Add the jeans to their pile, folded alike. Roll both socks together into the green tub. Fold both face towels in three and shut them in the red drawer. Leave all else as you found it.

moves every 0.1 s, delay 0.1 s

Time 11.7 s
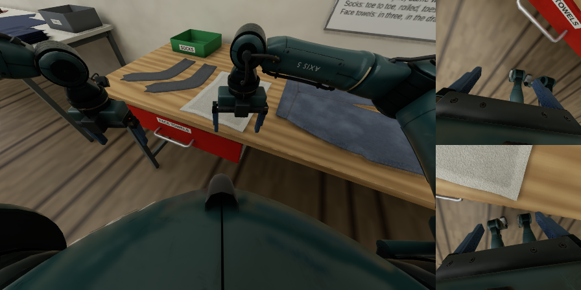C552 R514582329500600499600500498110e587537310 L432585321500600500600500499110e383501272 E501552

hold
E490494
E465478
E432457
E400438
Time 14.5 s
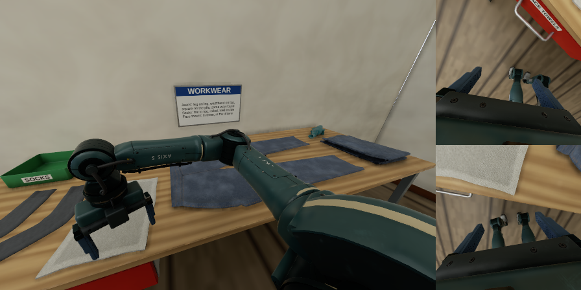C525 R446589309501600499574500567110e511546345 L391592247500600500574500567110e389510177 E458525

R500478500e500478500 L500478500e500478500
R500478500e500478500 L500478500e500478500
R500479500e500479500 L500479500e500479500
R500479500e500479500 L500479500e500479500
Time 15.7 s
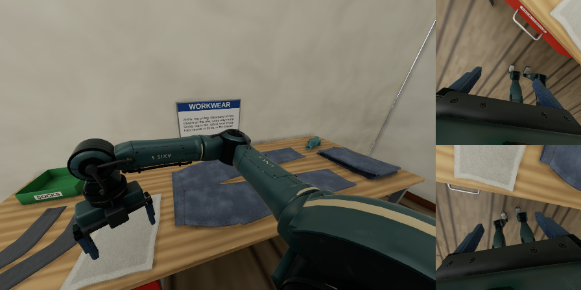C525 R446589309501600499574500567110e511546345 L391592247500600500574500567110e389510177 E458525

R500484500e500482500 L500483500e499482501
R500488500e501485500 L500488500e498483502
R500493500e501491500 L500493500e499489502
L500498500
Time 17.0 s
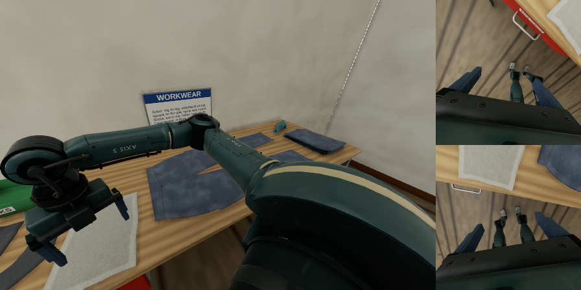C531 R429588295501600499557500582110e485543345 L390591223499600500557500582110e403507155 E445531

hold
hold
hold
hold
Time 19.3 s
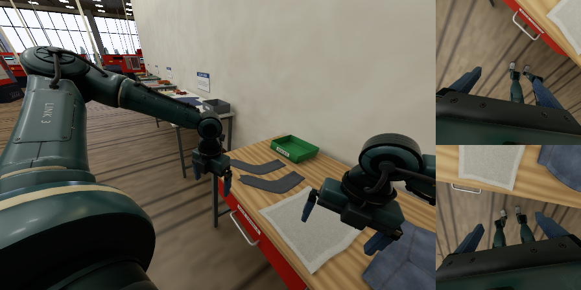C530 R570589298499600499578500437110e615544238 L500592342500600500578500438110e431508333 E539530

hold
hold
hold
hold
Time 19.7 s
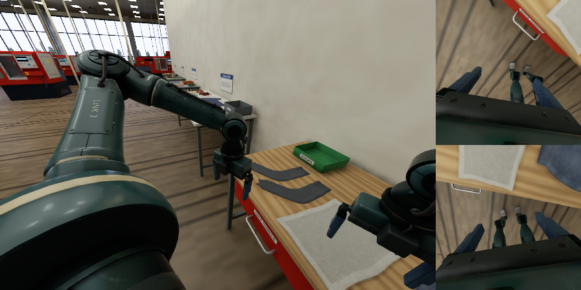C530 R576589290499600499571500430110e615544226 L511592341500600500571500430110e442508340 E545530

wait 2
E491505
E467515
E433530
E400544
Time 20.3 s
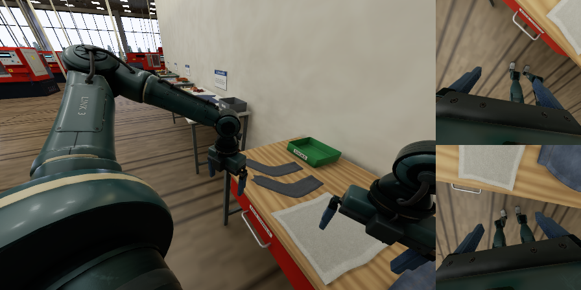C532 R572588295499600499576500435110e615543235 L504591342500600500576500435110e434507336 E541532

E376555
E367558
E376555
E399544
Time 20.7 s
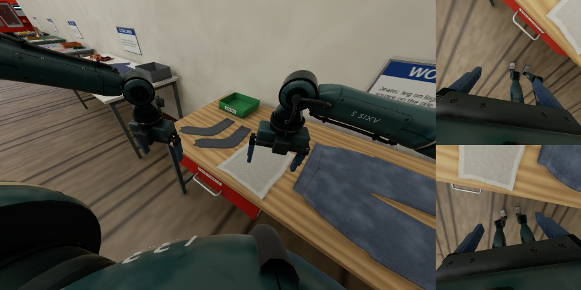C544 R532584324500600499598500480110e599539292 L450587331500600500598500480110e392503292 E512545

E435529
hold
hold
hold
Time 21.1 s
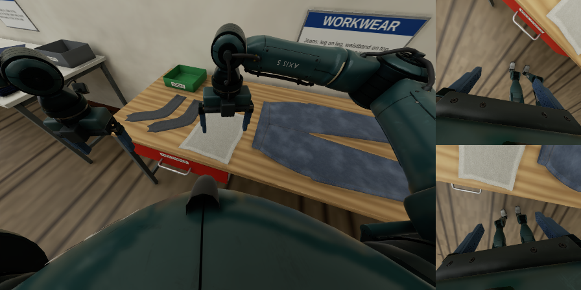C552 R505582330500600499600500508110e579537318 L424585314500600500600500508110e380501261 E495552

hold
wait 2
R523501499
R546502498
R557502497
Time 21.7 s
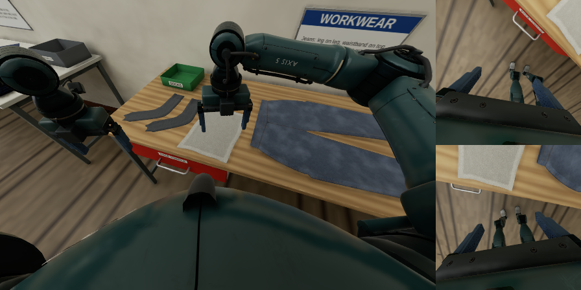C552 R511582330500600499600500509110e588538316 L423585314500600500600500509110e380501260 E495552

R556502496
R554502497
R554502497
R555502497
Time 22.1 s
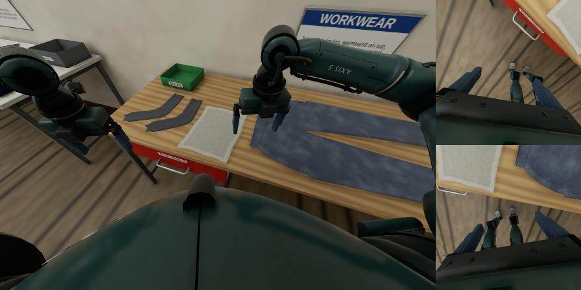C552 R531583329500600499600500509110e603539307 L423585314500600500600500509110e380501260 E495552

R555502497
R556502497
R555502497
R555502497
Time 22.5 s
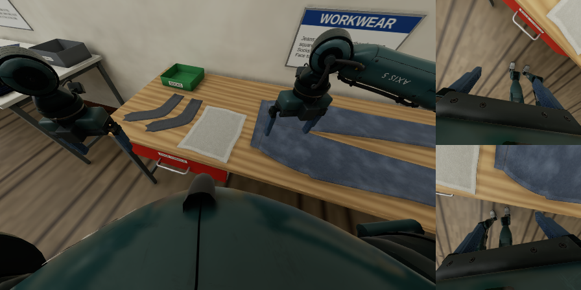C552 R558584328499600499600501509110e623540286 L423585314500600500600500509110e380501260 E495552

R555502497
R555502497
R555502497
R555502497501501499500
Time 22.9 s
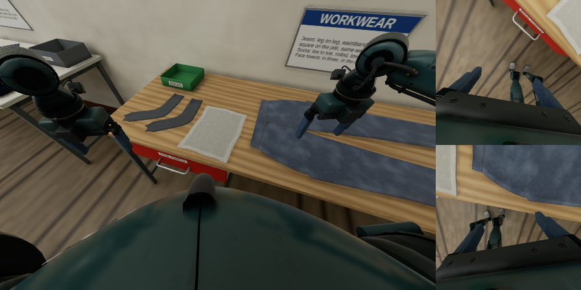C552 R578585327499600499600501509110e630539272 L423585314500600500600500509110e379501260 E495552

R552502497
R532501498
R511500500
hold
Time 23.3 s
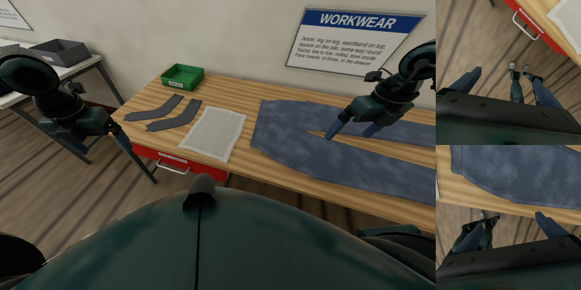C552 R598585325500600500600500508110e633538259 L423585314500600500600500509110e379501260 E495552

hold
hold
hold
hold
B500498499
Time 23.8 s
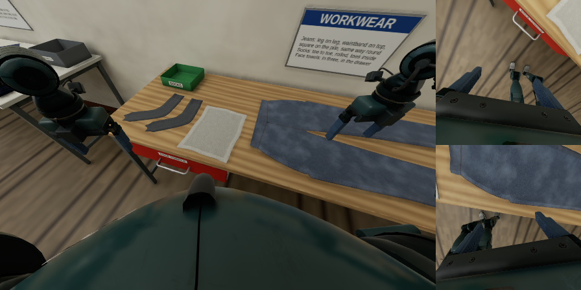C552 R598585326500600500600500508110e633538259 L423585314500600500600500509110e380501260 E495552

B501496497
B501494495
R501501500 B501491494
B502489492
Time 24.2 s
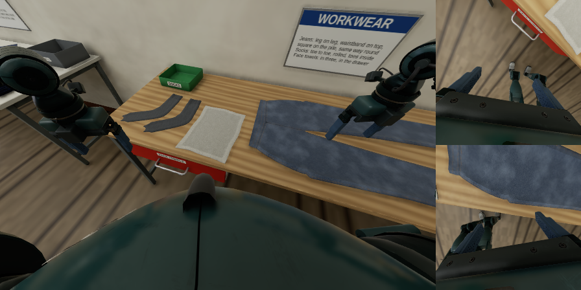C552 R598585326500600500600500508110e633538259 L423585314500600500600500509110e380501260 E495552

B502487491
B502486489
B502483488
B503481486
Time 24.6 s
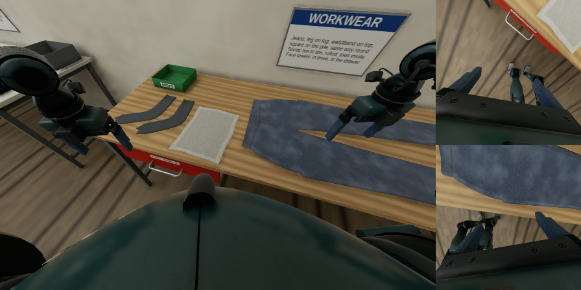C552 R598586325500600500600500508110e634538259 L423585314500600500600500509110e380501260 E495552

B503479485
B504478484
B504476482
B504474481
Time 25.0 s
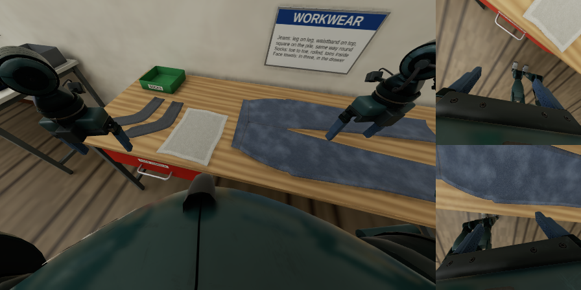C552 R598586325500600500600500508110e633538259 L423585314500600500600500509110e380501260 E495552

B504473480
B504471479
B504469477
B504468476
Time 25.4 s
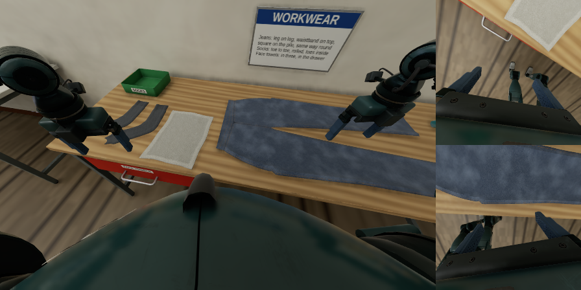C552 R598586325500600500600500508110e634538259 L423585314500600500600500509110e380501260 E495552

B505467475
B505465475
B505464474
B505463473
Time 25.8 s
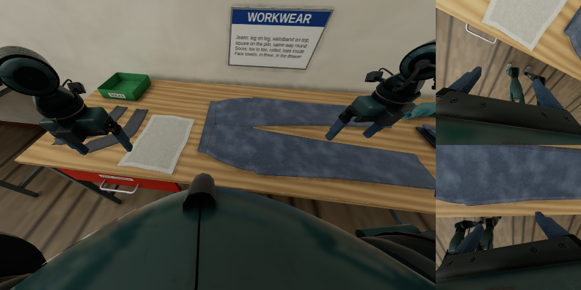C552 R598585325500600500600500508110e634538259 L423585314500600500600500509110e380501260 E495552

B505462472
B505461472
B505461471
B506460471
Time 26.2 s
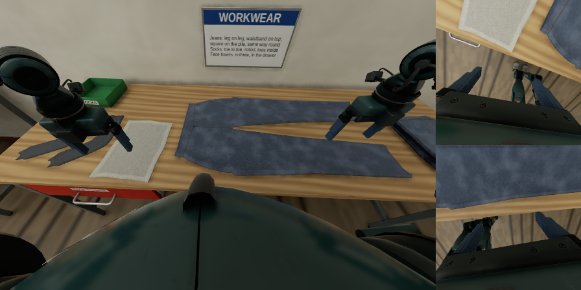C552 R598585325500600500600500508110e634538259 L423585314500600500600500509110e380501260 E495552

B506460470
B506459470
B505459470
B505459470
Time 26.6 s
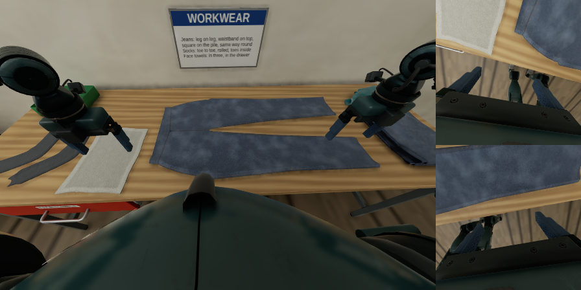C552 R598586325500600500600500508110e634538259 L423585314500600500600500509110e380501260 E495552

B505459470
B506459470
B506459470
B506458469
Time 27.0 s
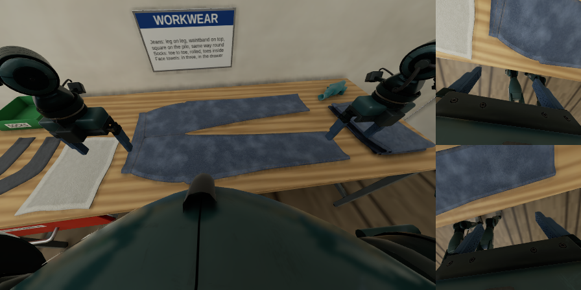C552 R598586325500600500600500508110e633538259 L423585314500600500600500509110e380501260 E495552

B505459470
B505460471
B505461471
B506461471
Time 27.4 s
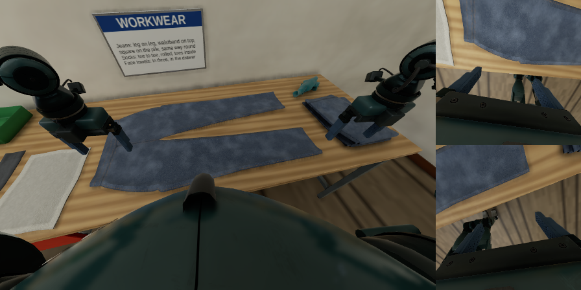C552 R598586325500600500600500508110e633538259 L423585314500600500600500509110e379501260 E495552

B506462472
B505463474
B505464474
B505466474
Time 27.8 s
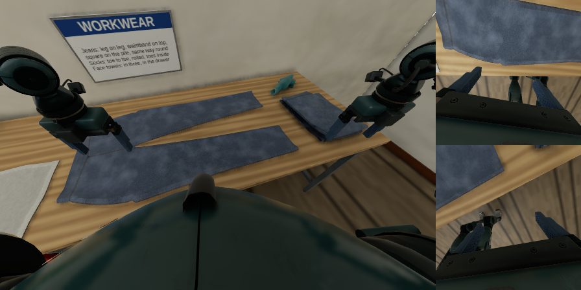C552 R598586325500600500600500508110e633538259 L423585314500600500600500509110e380501259 E495552

B505467475
B504468477
B504469478
B504471478
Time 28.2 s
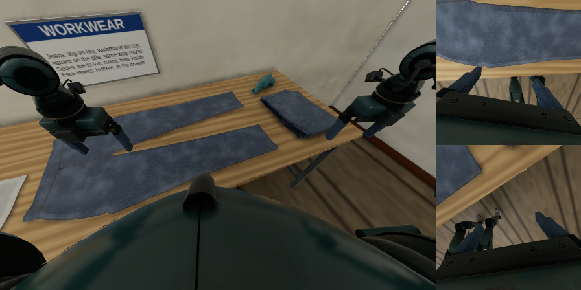C552 R598586325500600500600500508110e635538258 L423585314500600500600500509110e381501261 E495552

B504472479
B504474481
B504476483
B503478484
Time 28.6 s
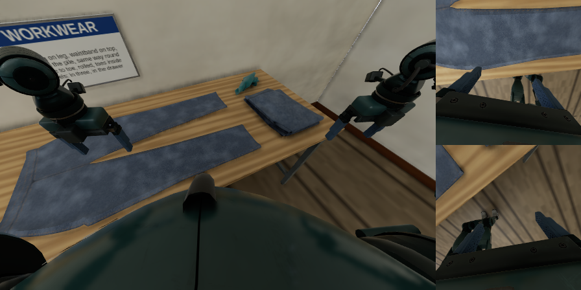C552 R598586325500600500600500508110e635538258 L423585314500600500600500509110e381501261 E495552

B503479485
B503481486
B503483487
B502485489
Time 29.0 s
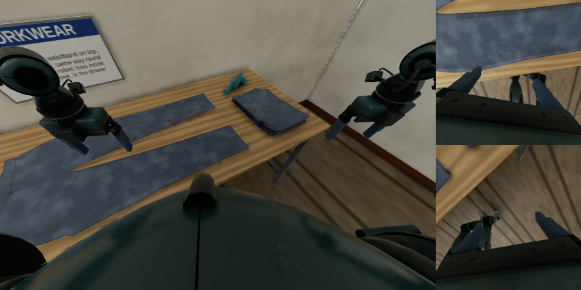C552 R598586326500600500600500508110e633538259 L423585314500600500600500509110e379501260 E495552

B502487491
B501490492
B501492494
B501494495
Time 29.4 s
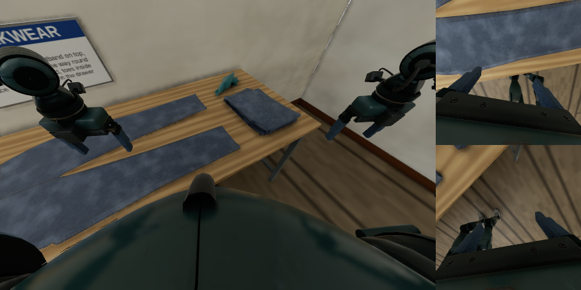C552 R598586325500600500600500508110e633538259 L423585314500600500600500509110e379501260 E495552

B501496497
hold
hold
hold
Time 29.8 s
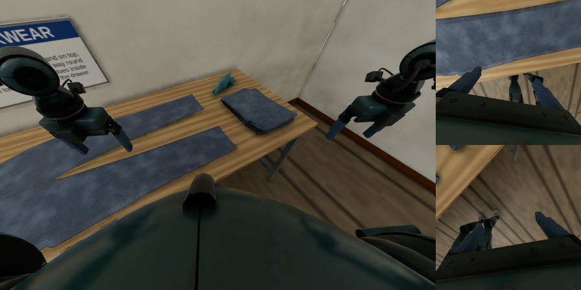C552 R598586325500600500600500508110e633538259 L423585314500600500600500509110e379501260 E495552

hold
hold
E497496
E482482
E465465
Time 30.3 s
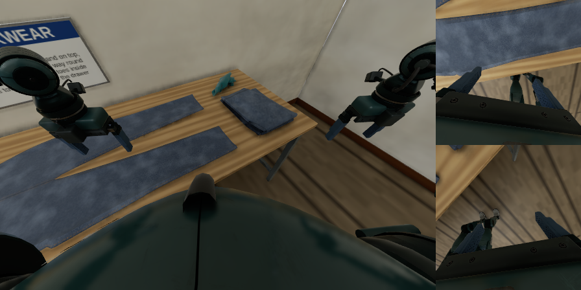C552 R598586326500600500600500508110e633538259 L423585314500600500600500509110e379501259 E495552

E457457
E467466
hold
hold
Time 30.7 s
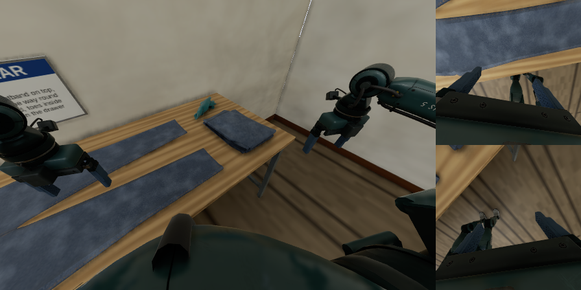C543 R584588337500600500597500523110e628541277 L412587300500600500597500524110e377504240 E486543

hold
hold
hold
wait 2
B503504506
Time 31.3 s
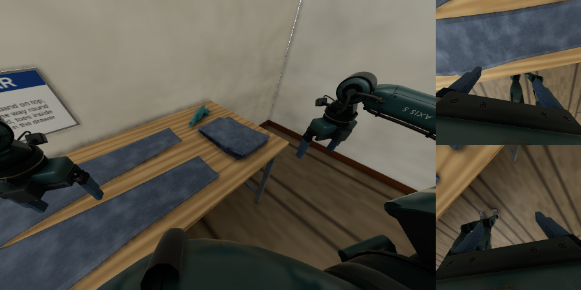C542 R581588339500600500597500525110e627541280 L411588297500600500596500526110e377504236 E485542

B509510517
B515517529
B520523540
B525529549
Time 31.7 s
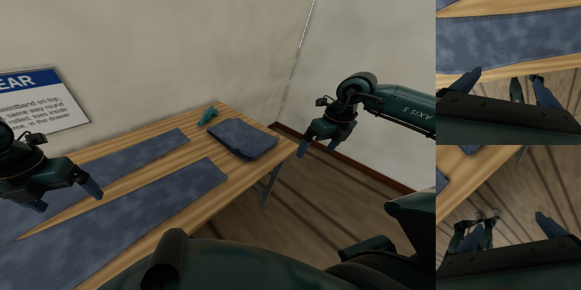C542 R581589339500600500597500525110e629541277 L411588297499600500596500526110e378504237 E485542

B528533556
B530536560
B530536561
B530536560
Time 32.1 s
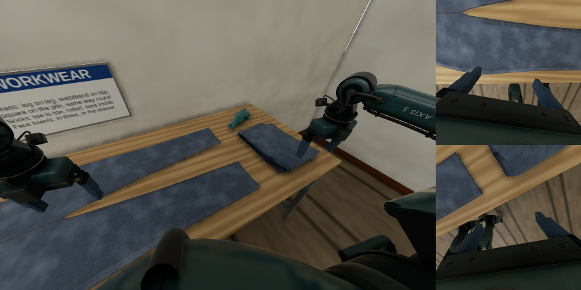C542 R581589339500600500597500525110e627541280 L411588297500600500596500526110e377504236 E485542

B528534556
B525530550
B521525543
B516519534
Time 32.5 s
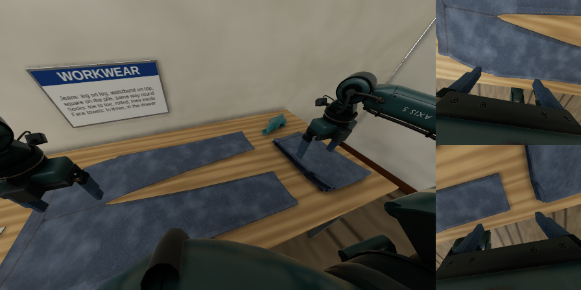C542 R581588339500600500597500525110e630541277 L411588297500600500596500526110e379504237 E485542

B511512521
B505505509
hold
hold
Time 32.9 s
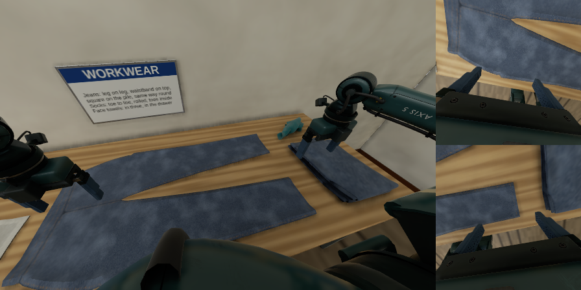C542 R581588339500600500597500525110e628541280 L411588297500600500596500526110e377504236 E485542

hold
hold
hold
hold
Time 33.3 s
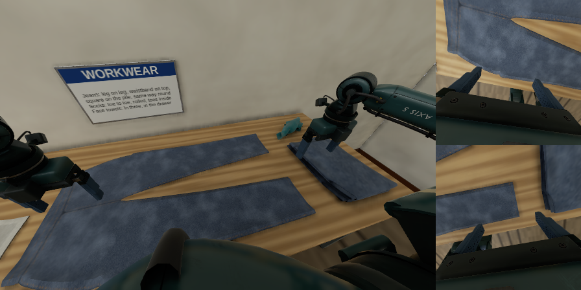C542 R581588339500600500597500525110e627541280 L411588297500600500596500526110e377504236 E485542

hold
E506502
E528506
E561511
E595517
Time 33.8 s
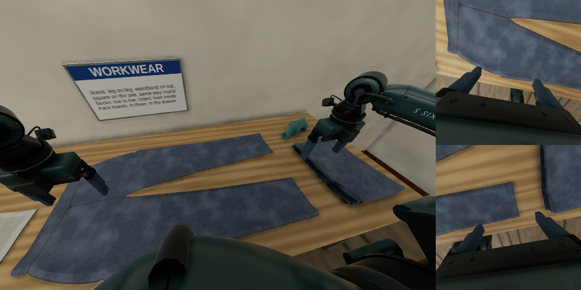C542 R587588334500600500598500520110e630541272 L415588302500600500598500521110e377504244 E488543

E618521
E625522
E615520
E588516
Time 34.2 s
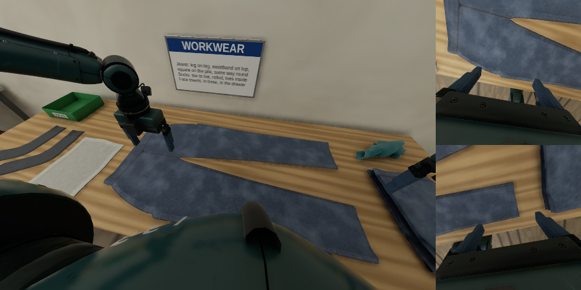C548 R627587276500600500594500466110e632539201 L463586338500600500594500467110e401502307 E519548

E553509
hold
hold
hold
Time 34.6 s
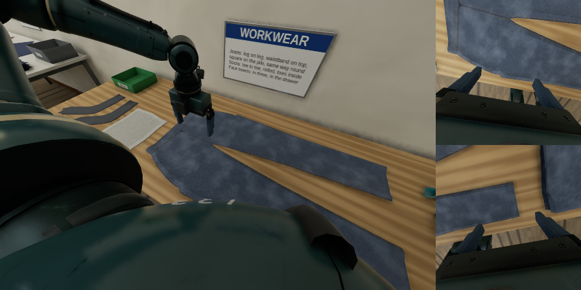C550 R633586253500600500586500450110e624539178 L482586343500600500587500451110e416502324 E530550

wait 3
E496500
E479500
E450500
E415500
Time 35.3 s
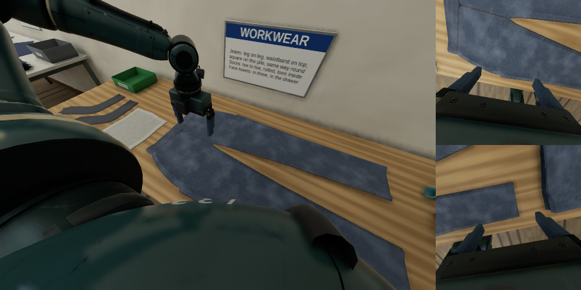C550 R632586255500600500587500451110e625539180 L480586343500600500588500452110e414502322 E529550

E385500
E365500
E358500
E364500
